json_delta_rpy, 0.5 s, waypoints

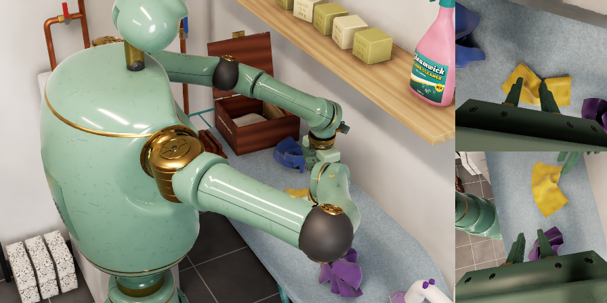R 373 -208 1008, 13 43 -89, 99 3 15, 26. L 509 -13 941, 0 -1 -100, 4 -100 1, 33. Base. Camera -268 -1173 2016, 33 75 -58, 91 -41 -1

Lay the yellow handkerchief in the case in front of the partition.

{"left": {"position": {"x": -8.4, "y": -7.8, "z": 1.5}, "rotation": {"roll": 0.0, "pitch": 0.2, "yaw": 0.0}, "grip": 0.35}}
